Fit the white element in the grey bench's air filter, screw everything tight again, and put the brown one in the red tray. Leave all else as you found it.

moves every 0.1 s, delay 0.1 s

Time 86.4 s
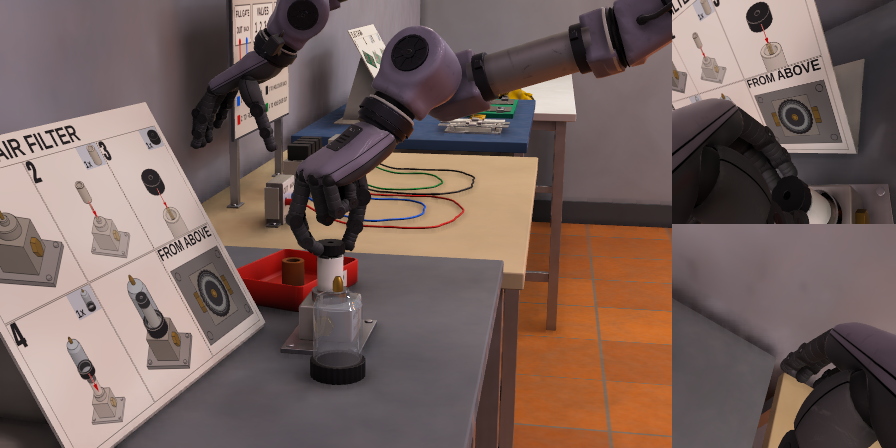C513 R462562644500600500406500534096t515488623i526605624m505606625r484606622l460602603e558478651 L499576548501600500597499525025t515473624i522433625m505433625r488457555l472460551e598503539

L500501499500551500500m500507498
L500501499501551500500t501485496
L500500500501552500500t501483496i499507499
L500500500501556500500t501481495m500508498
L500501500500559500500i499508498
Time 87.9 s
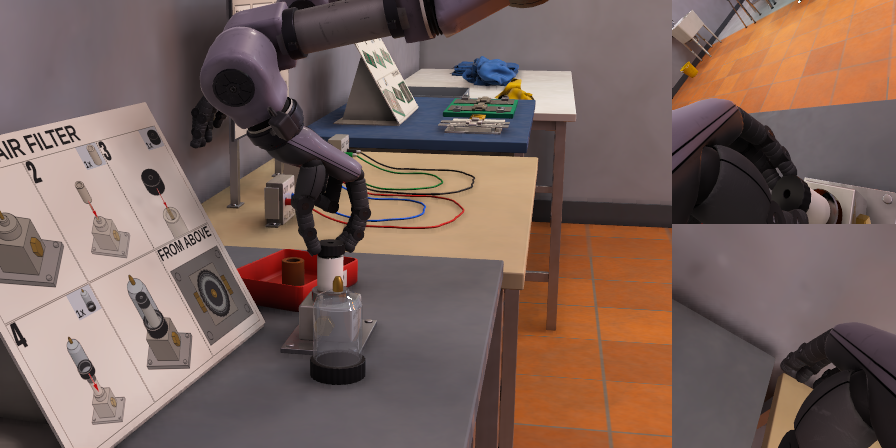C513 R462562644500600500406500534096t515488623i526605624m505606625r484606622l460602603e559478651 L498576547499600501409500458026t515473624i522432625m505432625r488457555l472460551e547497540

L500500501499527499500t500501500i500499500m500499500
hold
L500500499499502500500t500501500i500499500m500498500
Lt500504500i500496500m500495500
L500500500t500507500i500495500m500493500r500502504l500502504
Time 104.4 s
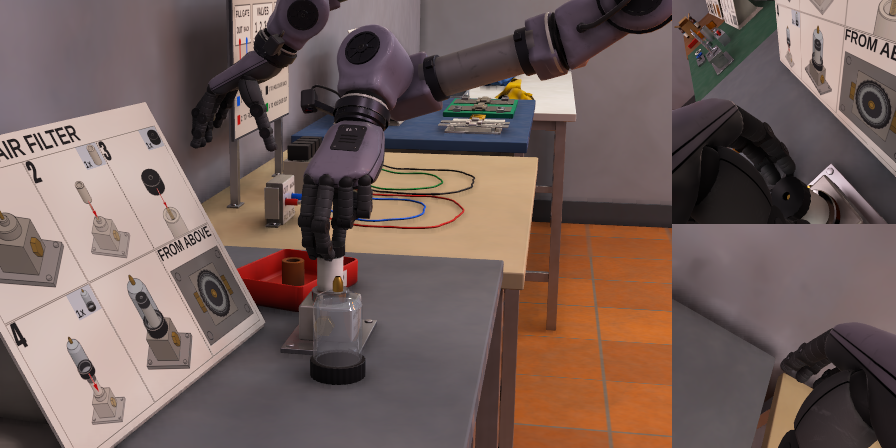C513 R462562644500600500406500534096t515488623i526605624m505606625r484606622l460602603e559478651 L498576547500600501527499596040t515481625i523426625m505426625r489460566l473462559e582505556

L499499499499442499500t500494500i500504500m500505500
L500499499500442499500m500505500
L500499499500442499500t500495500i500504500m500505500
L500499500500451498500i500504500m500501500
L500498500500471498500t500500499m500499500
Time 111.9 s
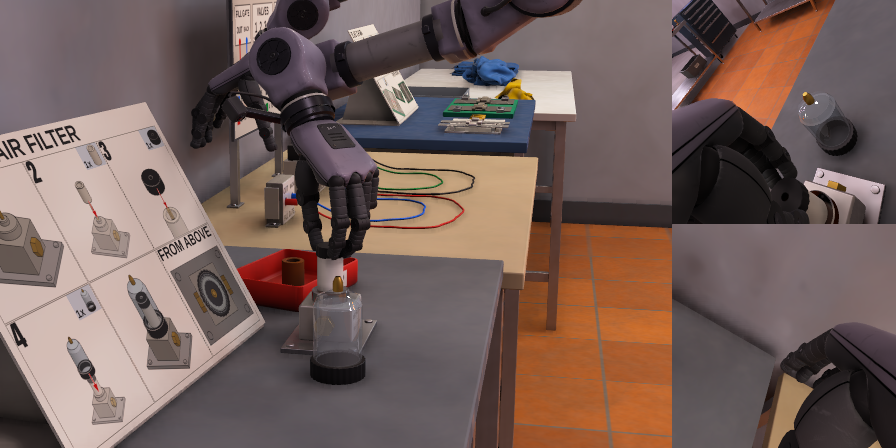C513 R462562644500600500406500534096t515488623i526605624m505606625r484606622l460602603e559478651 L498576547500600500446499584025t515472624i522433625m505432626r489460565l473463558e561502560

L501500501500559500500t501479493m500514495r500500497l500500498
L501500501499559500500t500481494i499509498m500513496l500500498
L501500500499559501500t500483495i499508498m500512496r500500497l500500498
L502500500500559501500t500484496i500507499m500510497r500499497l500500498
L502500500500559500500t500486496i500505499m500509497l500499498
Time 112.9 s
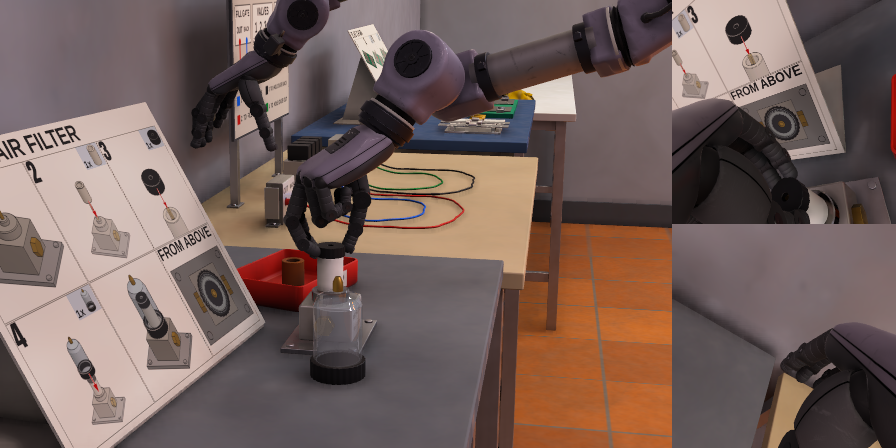C513 R462562644500600500406500534096t515488623i526605624m505606625r484606622l460602603e558478651 L499576548501600500599499511026t516473624i522433625m505432626r488458557l473462552e598503537

L501500498501551500500t499489497l500499499
L500500498501552500500t500482495i500507498m500510496l500499500
L500500498501554500500t501476492i499510497m500513495
L500500498501557500500t501474491i499511497m500514494
L499499498501558499500t500473491i499512497m500515494
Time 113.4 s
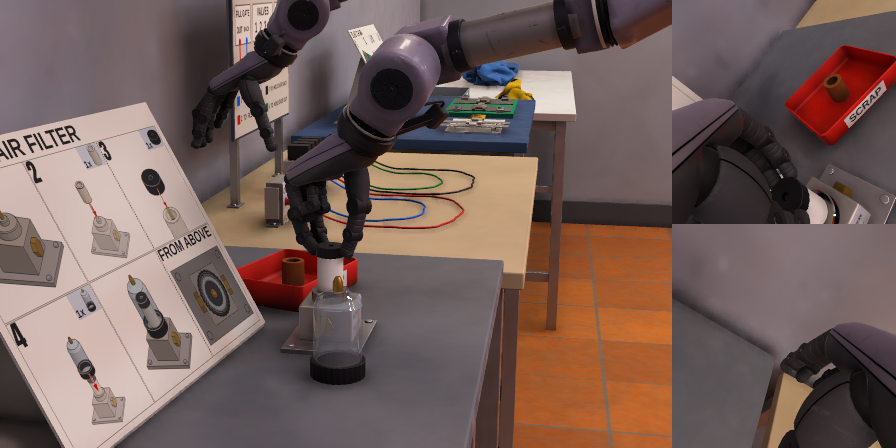C513 R462562644500600500406500534096t515488623i526605624m505606625r484606622l460602603e559478651 L499577548500600499569499427025t516473624i522434625m505433626r488457556l472460551e588497516

L499499499500559499500l500500499
L498499499500559499500
L498500499501559499500t500475492i499512497m500514495
L498500499501559499500t498477492i499511497m500513495
L498499500500559499500t496480493i499510497m500512495
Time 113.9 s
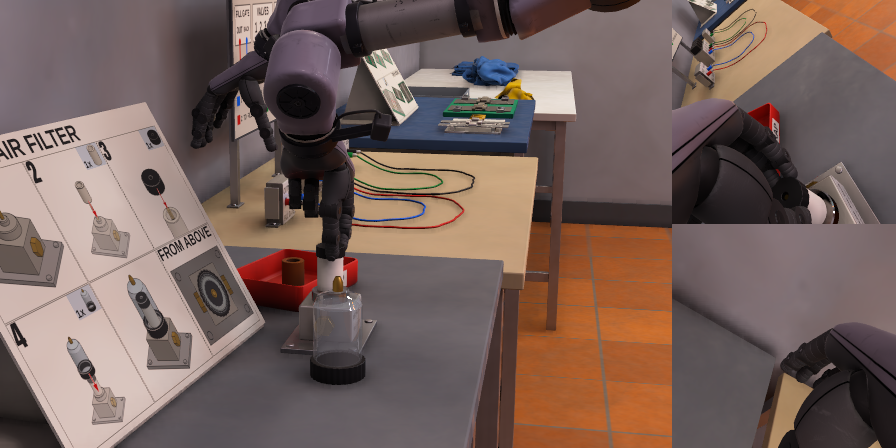C513 R462562644500600500406500534096t515488623i526605624m505606625r484606622l460602603e559478651 L499577547499600499474499404023t519471624i522433625m505433626r488457556l472460551e563497520

L498499501500560499500t493482494m500512496
L498499501500551499500t491483495i499509498m500512496
L496498504500529500500t491484495m500514495
L496498506500510500500t490486495i500503499
Lt490489496i500502499m500511496
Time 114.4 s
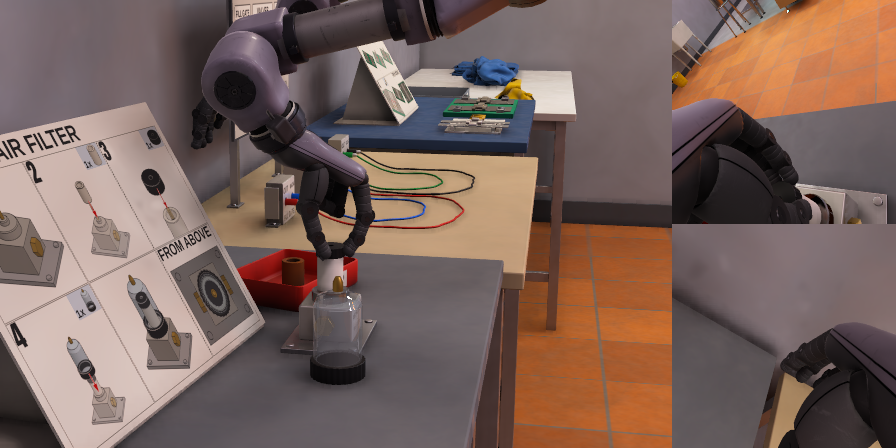C513 R462562643500600500406500534096t515488623i526605624m505606625r484606622l460602603e559478651 L499577545500600500410500456018t520468624i522438624m505432626r488457556l472460550e548497539

Lt489491497i501500500
Lt494495498m500506498
Lt501498500m500501500
Lt503499500m500500499
Li500500499m500500499
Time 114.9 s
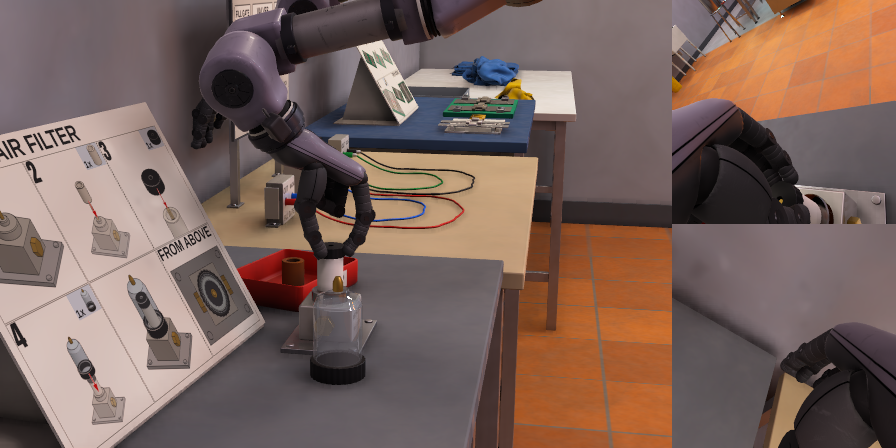C513 R462562643500600500406500534096t515488623i526605624m505606625r484606622l460602603e558478651 L499576545500600499410500457021t518470624i522437624m505431626r488457556l472460550e547497540

L497495506501494501500t500499499i500500499m500500499
L497487504501480501500t498500499m500499500
L498481500500467501500t498502499i500498500m500495500
L500479494500461500500t496508500i501492501m500493500r500502504l500501504
L502481489501460499500t496512501i501487502m500491500r500501505l501502505
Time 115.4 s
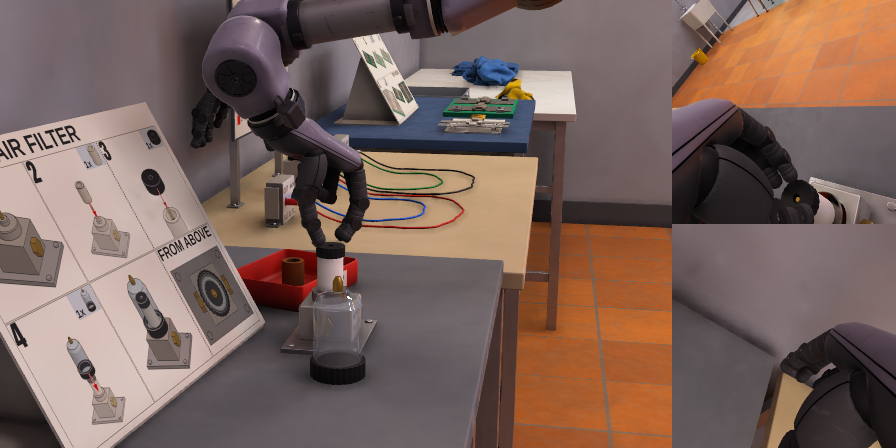C513 R462562644500600500406500534096t515488623i526605624m505606625r484606622l460602603e558478651 L498572547499600499423499437024t520471624i522435624m505429626r488457556l472460550e552497533

L502485483501459500500t496514501i501486501m500491500r500501505l501502506
L502490479501458500500t498513500i501487500m500490499r500501506l500501505
L502495477501458500500t499513500i501488500m500490500r500501505
L502498476501459500500t499509500m500493500r500501504l500500502
L502501475501459500500l500500501
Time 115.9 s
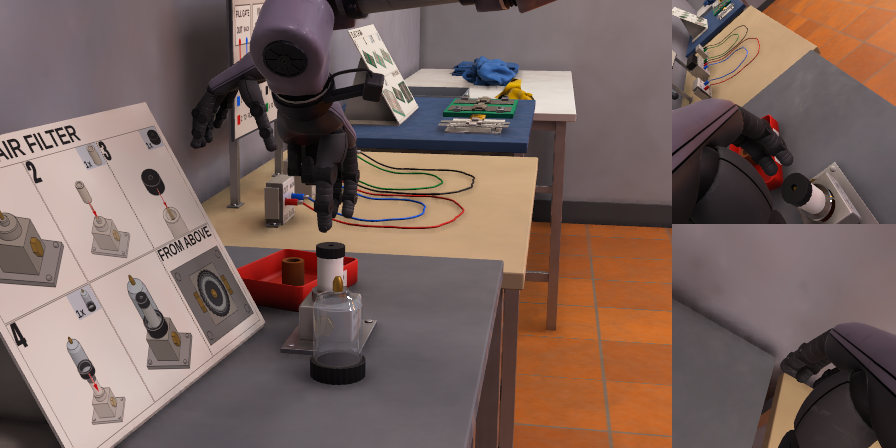C513 R462562644500600500406500534096t515488623i526605624m505606625r484606622l460602603e558478651 L499566538500600499483499401061t516490624i524415625m505414625r489460564l473462558e567490506

L502503475501458501500l500500501
L501505476501458501500
L501506477500459501500
L501508478500459500500
L502510479500459501500
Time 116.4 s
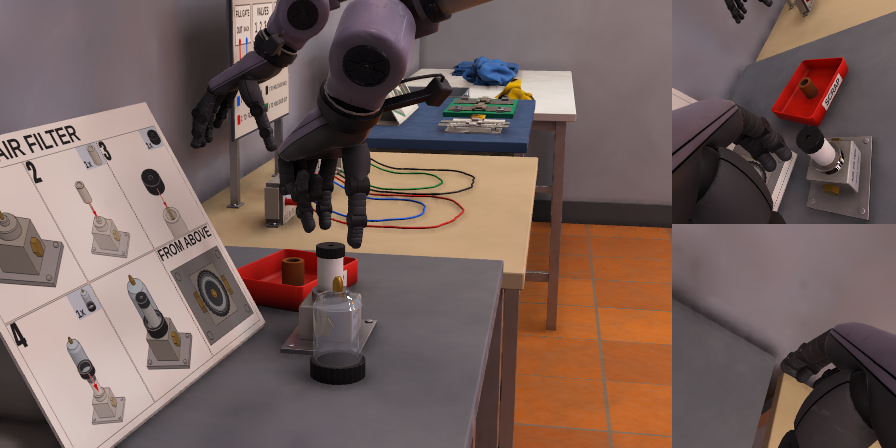C513 R462562644500600500406500534096t515488623i526605624m505606625r484606622l460602603e558478651 L500567526500600499553499415070t515496625i524411626m505411625r489460566l473462559e580480492

L502512481500462501500
L502510485500470501500
L500505493500484501500
hold
hold
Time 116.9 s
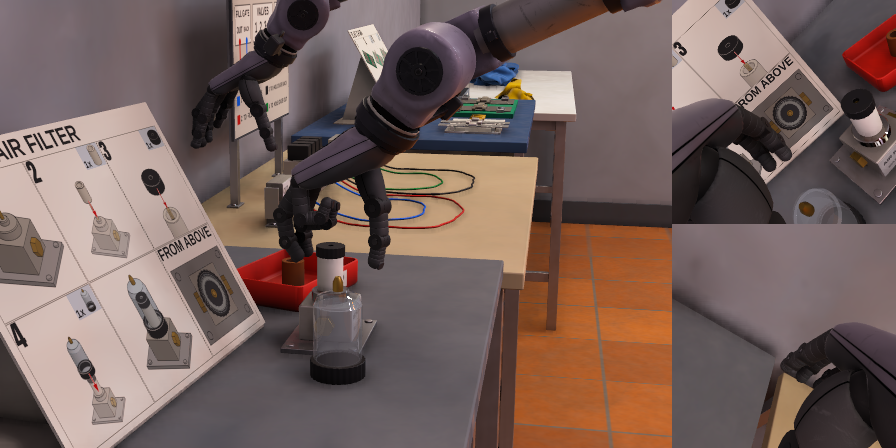C513 R462562644500600500406500534096t515488623i526605624m505606625r484606622l460602603e558478651 L500571518500600501590500456070t515496625i524411626m505411625r489460566l473462559e591483495

hold
hold
hold
L500501499
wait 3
L500510499t500498500i500502500m500503500
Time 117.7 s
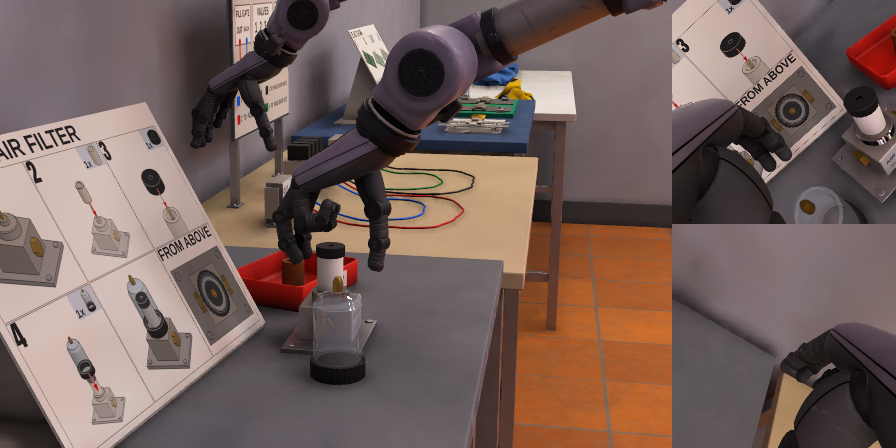C513 R462562644500600500406500534096t515488623i526605624m505606625r484606622l460602603e558478651 L500572518500600500590500456070t515496625i524411626m505411625r489460566l473462559e591484496

L500521499t500496500i500504500m500505500
L500527501t500496500
L500528501t500499500i500500499m500501500
L500526500t500492500i500504500m500504500r500500499l500500499
L501525500t500499500i500501500m500502500r500500501l500501500
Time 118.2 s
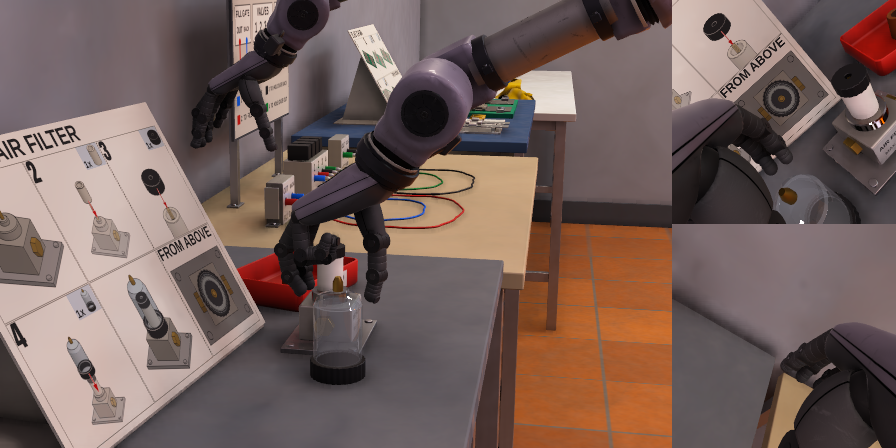C513 R462562644500600500406500534096t515488623i526605624m505606625r484606622l460602603e559478651 L500582518500600500590500456062t515492625i524415625m505415625r489460566l473462559e589489502

L500518500t500497500i500505500m500505500l500500501
L500511500t500497500i500505500m500505500r500500501l500500501
Lm500505500
Lt500496500i500505500m500505500
Lt500496500i500505500m500504500
